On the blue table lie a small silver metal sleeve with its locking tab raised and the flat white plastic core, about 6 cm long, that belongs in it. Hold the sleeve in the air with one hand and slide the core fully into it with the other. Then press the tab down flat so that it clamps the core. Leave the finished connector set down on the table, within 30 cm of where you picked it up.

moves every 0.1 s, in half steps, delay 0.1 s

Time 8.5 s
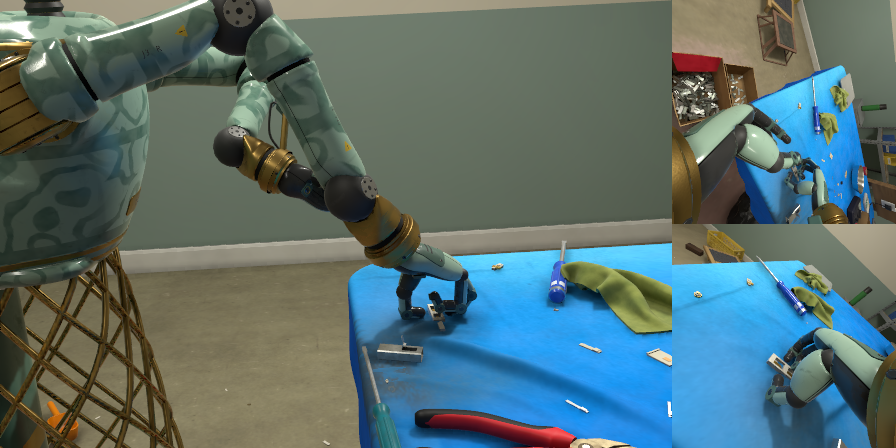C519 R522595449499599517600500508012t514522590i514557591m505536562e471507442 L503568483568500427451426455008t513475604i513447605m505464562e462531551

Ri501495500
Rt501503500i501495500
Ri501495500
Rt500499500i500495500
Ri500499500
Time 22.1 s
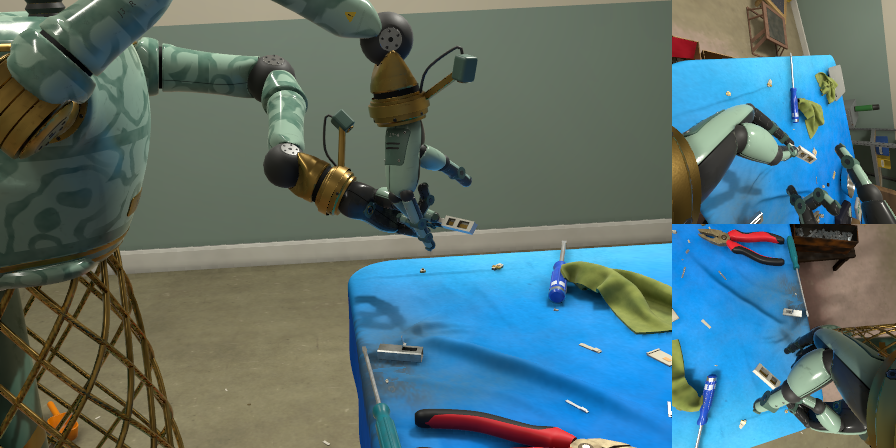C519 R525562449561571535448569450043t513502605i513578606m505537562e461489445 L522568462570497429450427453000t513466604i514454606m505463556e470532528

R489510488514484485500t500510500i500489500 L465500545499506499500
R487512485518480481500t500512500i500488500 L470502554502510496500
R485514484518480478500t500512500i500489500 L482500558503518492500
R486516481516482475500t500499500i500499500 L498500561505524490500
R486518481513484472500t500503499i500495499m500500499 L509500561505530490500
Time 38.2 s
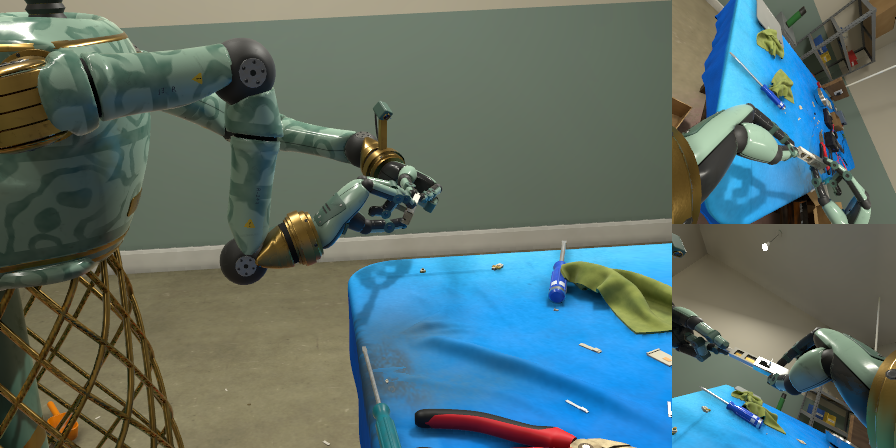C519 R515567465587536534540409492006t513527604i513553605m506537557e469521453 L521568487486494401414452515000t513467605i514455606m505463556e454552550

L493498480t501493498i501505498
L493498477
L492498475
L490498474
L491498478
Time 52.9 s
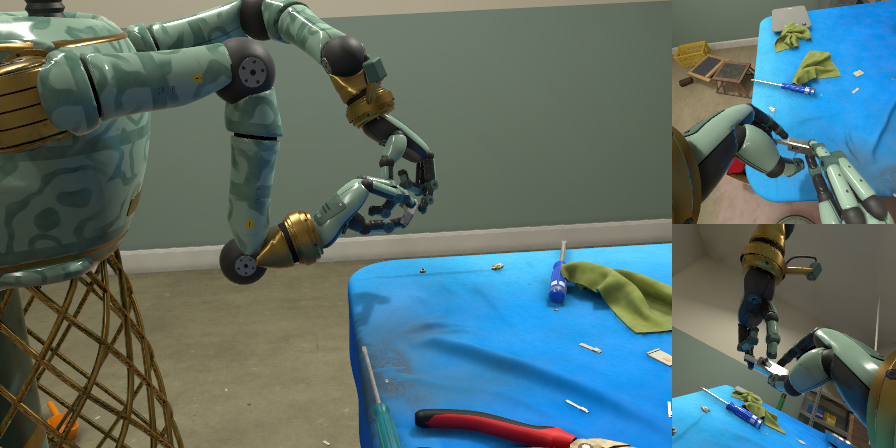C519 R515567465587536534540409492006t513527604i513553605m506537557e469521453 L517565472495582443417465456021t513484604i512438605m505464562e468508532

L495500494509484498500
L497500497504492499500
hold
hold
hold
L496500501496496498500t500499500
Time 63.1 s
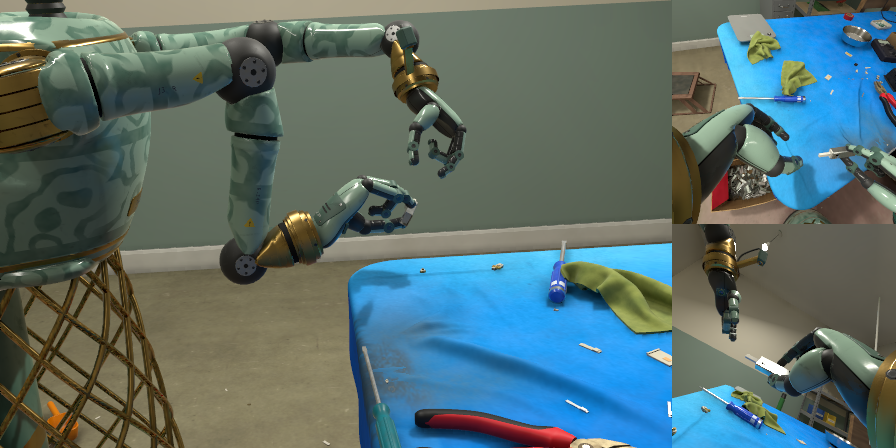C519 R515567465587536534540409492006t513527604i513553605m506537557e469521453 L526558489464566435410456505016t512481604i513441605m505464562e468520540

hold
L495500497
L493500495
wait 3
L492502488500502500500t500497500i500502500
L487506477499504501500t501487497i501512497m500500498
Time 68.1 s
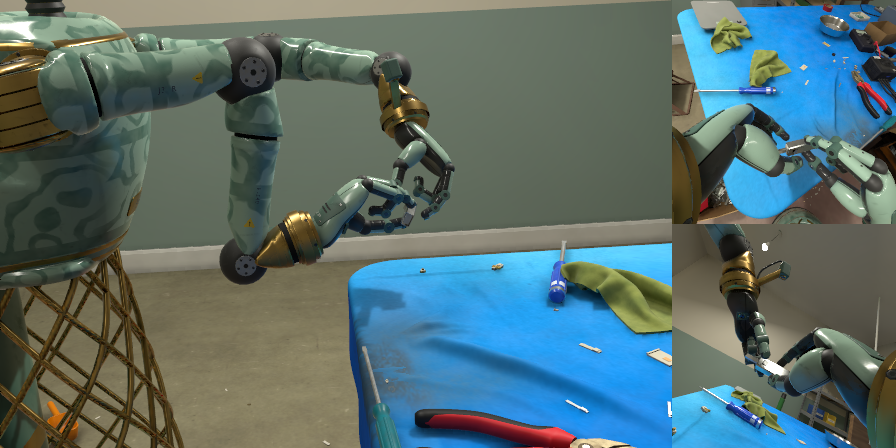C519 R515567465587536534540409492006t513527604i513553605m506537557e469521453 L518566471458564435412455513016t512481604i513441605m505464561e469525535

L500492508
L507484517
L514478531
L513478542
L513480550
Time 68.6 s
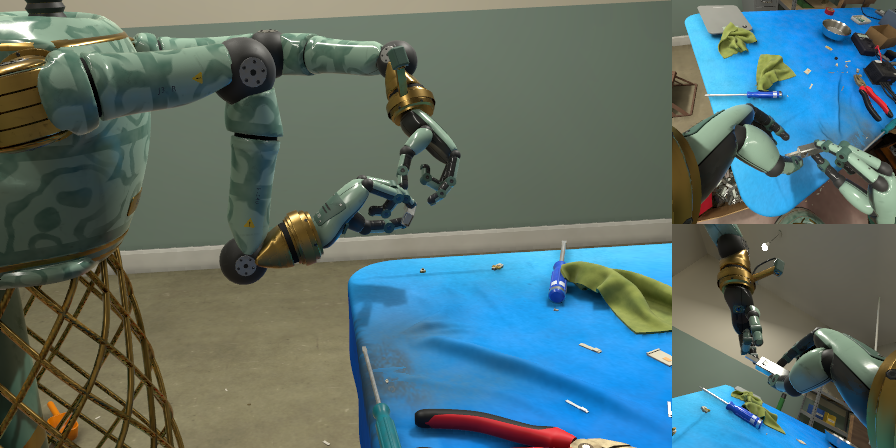C519 R515567465587536534540409492006t513527604i513553605m506537557e469521453 L521562477458564435412455513017t512481604i513441605m505463562e469524535

L514482555
L511486549
L507490534
L502492520
hold
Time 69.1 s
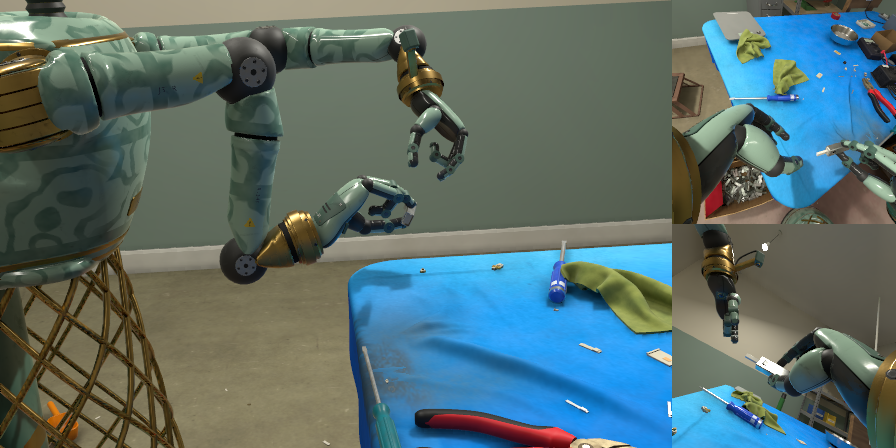C519 R515567465587536534540409493006t513527604i513553605m506537557e469521453 L526558490458563435412455513017t512481604i513441605m505463562e469522536

hold
hold
hold
R498502494501500504500e506498486
R499504490502498511500e510492478
R502506482502498520500e513476467
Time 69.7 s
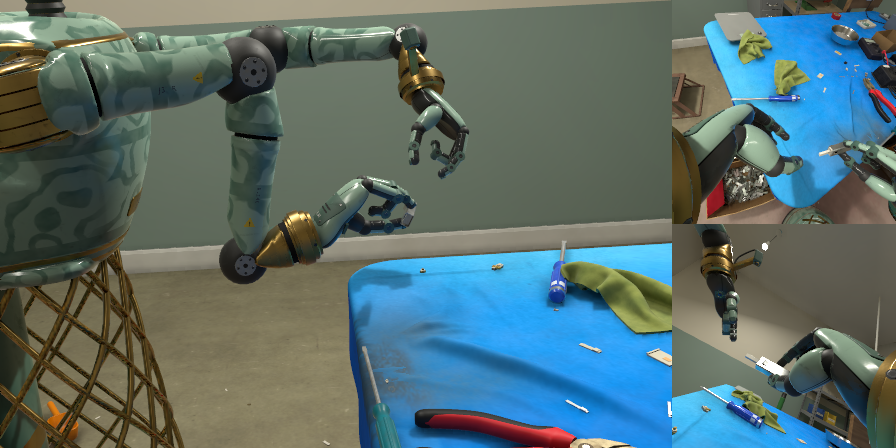C519 R515567464586538534543410492006t513527604i513553605m506537557e470520451 L526558490458564435412455513017t512481604i513441605m505463562e469522536

R506510476501496528500e514466458
R509512474504494534500e511462452
R509514474504496537500e509460444
R507514472502496536500e504460451
R509514471502494536500
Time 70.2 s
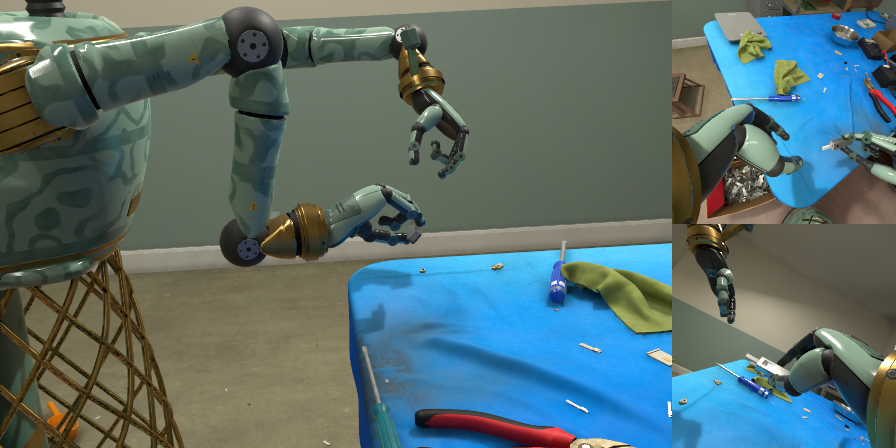C519 R517571458570560538567426492006t513527604i513553605m506537557e473509438 L526558490458564435412455513017t512481604i513441605m505463562e469522536

R510514472502494536500
R509514474502496536500
R510512475504496537500
R511512474504494537500t501503500i501495499
R511514474501494537500t501504500i501494499
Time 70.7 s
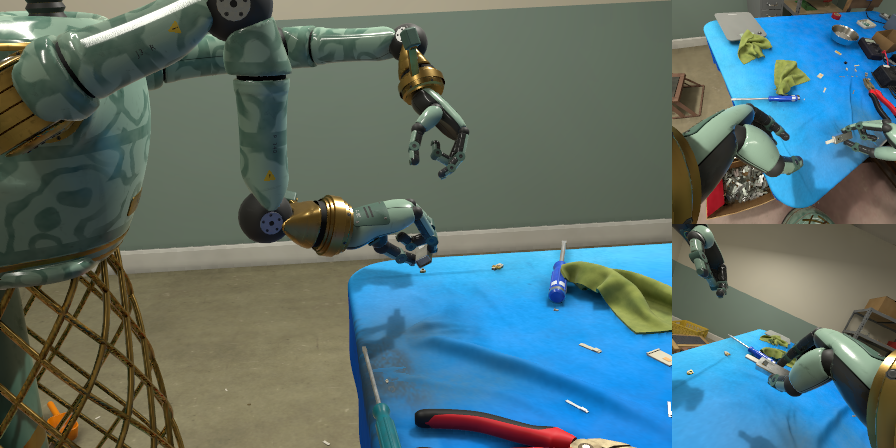C519 R519576451544578544589454494006t513527604i513553605m506537557e471500430 L526558490458564435412455513017t512481604i513441605m505463562e469522536

R510516472501496537500t501505499m500500499
R510516472502496536500t501507498i501494498
R510516475502494536500m500500498
R507520478502496533500
R505524479501498528500
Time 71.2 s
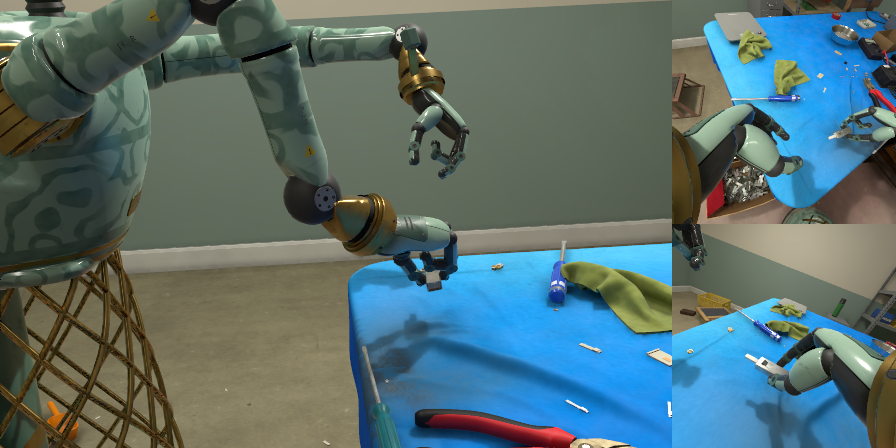C519 R522581444512587547599486499005t513527604i513552605m506537555e469499418 L526558489458564435412455513017t512481604i513441605m505463562e469522536

R504532486500498518500t501505499
R500536492500498508500i501495499
R499530499t500504499i500496499m500500501
R497522503m500500502
R496514504
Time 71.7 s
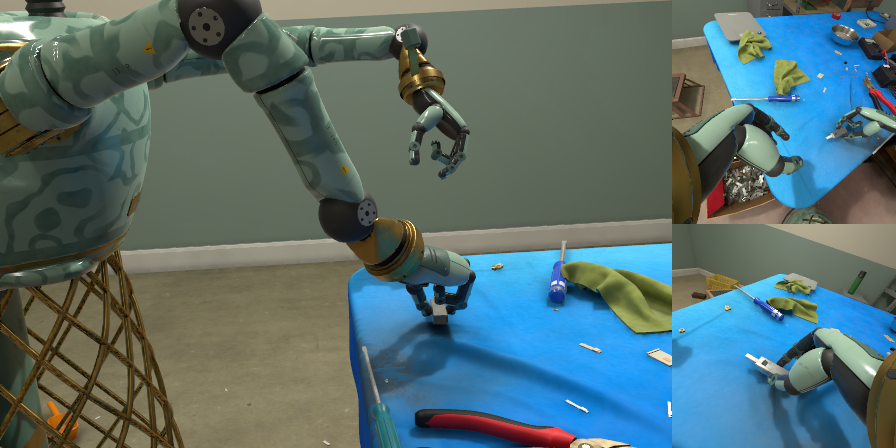C519 R523589441501588548600499500006t514527604i513553605m506537555e471506413 L526558489458564435412455513017t512481604i513441605m505463562e469522536

R494508502
hold
hold
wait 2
R497500503
R497500505
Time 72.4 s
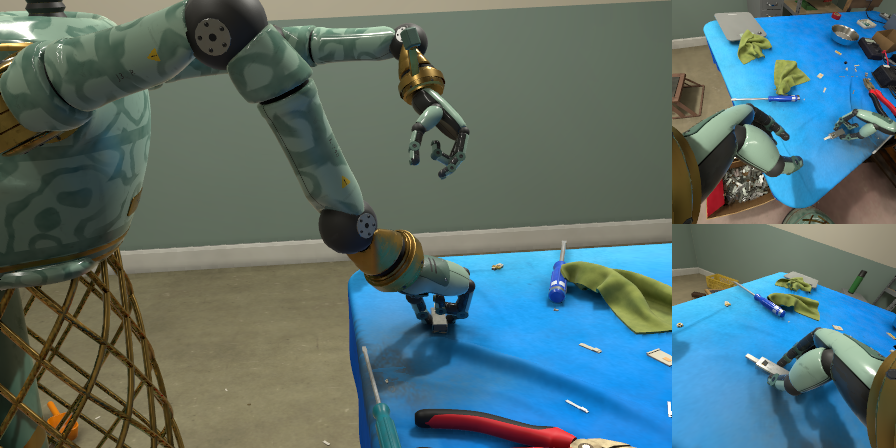C519 R523591442501588548600498500006t513527604i513553605m506537556e472507414 L526558489458564435412455513017t512481604i513441605m505463562e469522536

R495500507
hold
hold
Rt501503499
Rt500502500i500498500
Rt500499500i500501500
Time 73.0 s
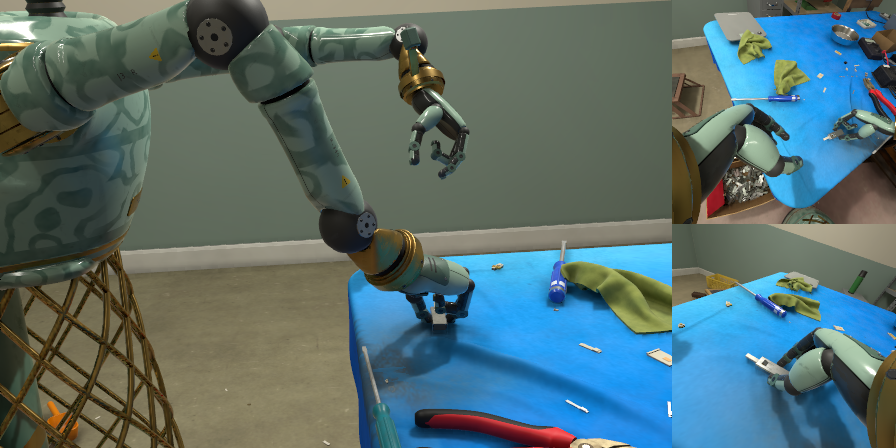C519 R523591442501588548600498500006t514526604i513553605m506537556e472507414 L526558489458564435412455513017t512481604i513441605m505463562e469522536

Rt500498500i500502500
Rt500497500i500503500
Rt500496500i500504500
Rt500495500i500504500m500500502
Rt500495500i500504500
hold
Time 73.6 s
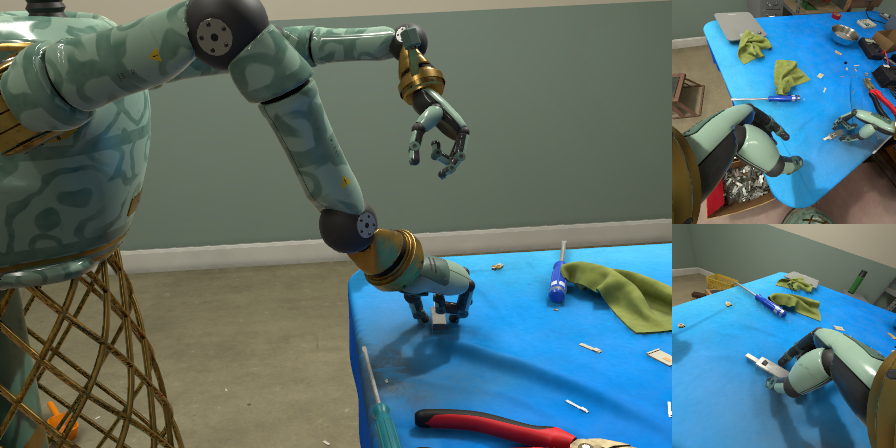C519 R523591442501588548600498500014t513521605i513558605m506537558e472507414 L526558489458564435412455513017t512481604i513441605m505463562e469522536

Rm500500504
hold
hold
hold
hold
R496498501
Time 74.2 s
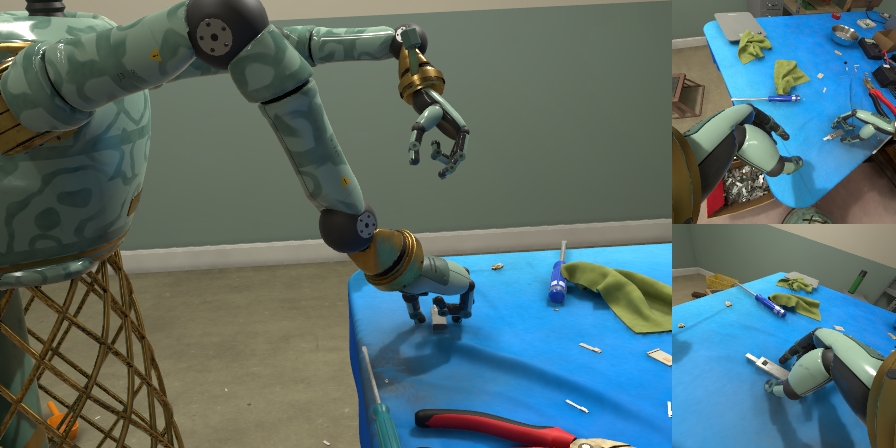C519 R523591442501588548600498500017t513519604i513560605m506537562e472507414 L526558489458564435412455513017t512481604i513441605m505463562e469522536

R496492501
R496484501
R496468501
R496452501
R494440502
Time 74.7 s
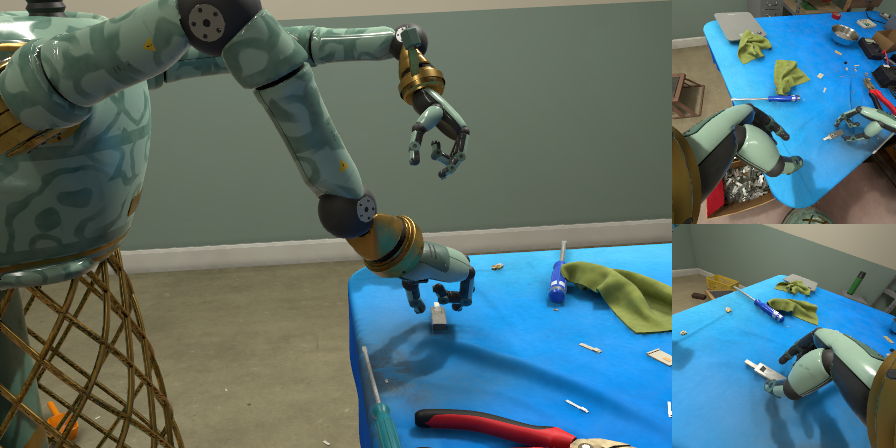C519 R523584442501588548600498500017t513518604i513560605m506537562e470501413 L526558489458564435412455513017t512481604i513441605m505463562e469522536

R496432504
R497440503
R496458501
R496478501
hold
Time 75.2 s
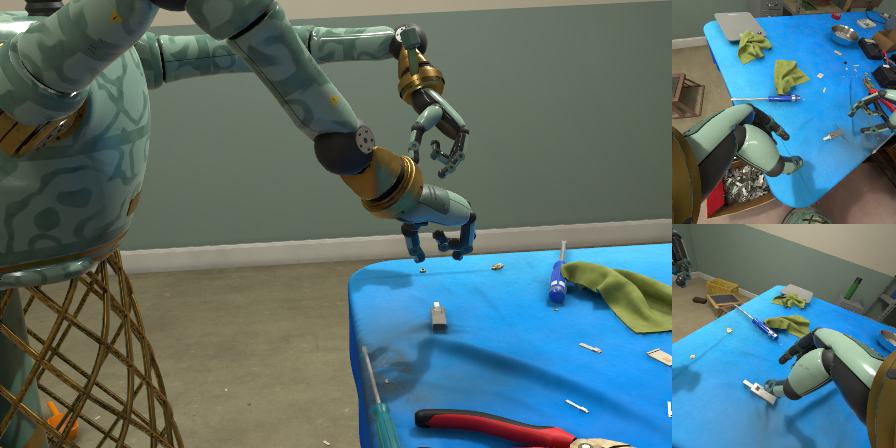C519 R523571442501588548600498500017t513518604i513560605m506537562e463494407 L526558489458564435412455513017t512481604i513441605m505463562e469522536

hold
hold
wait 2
R493500504
hold
R493502504
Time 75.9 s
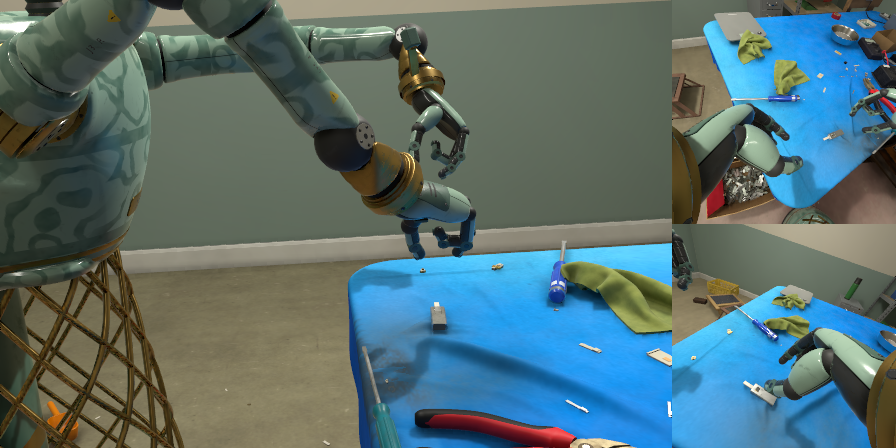C519 R523571442501588548600498500017t513518604i513560605m506537562e463494407 L526558489458564435412455513017t512481604i513441605m505463562e469522536

hold
hold
hold
hold
hold
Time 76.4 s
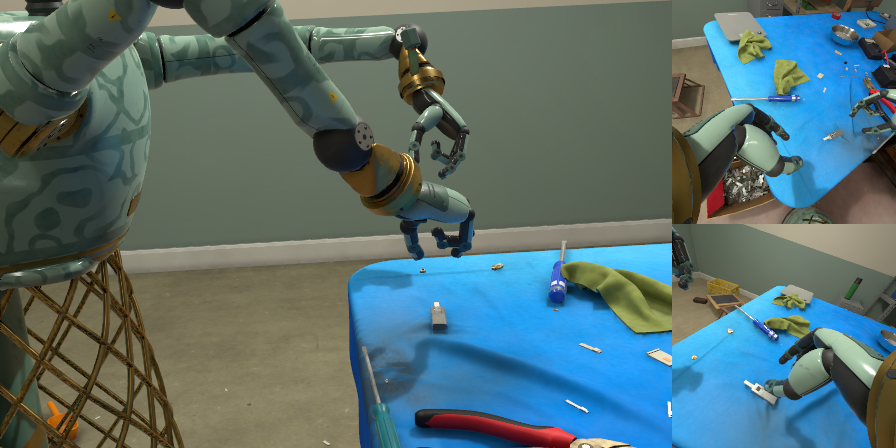C519 R522571442501588548600498500017t513518604i513560605m506537562e463493408 L526558489458564435412455513017t512481604i513441605m505463562e469522536

hold
hold
hold
hold
hold
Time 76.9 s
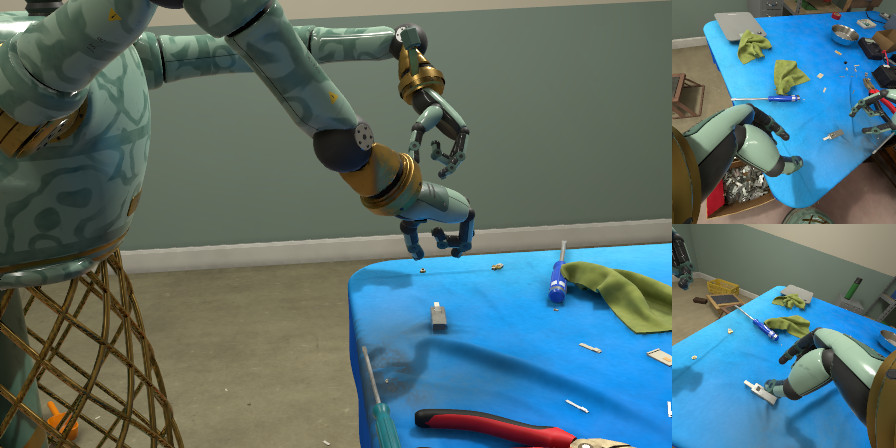C519 R522571442501588548600498500017t513518604i513560605m506537562e463493408 L526558489458564435412455513017t512481604i513441605m505463562e469522536

done
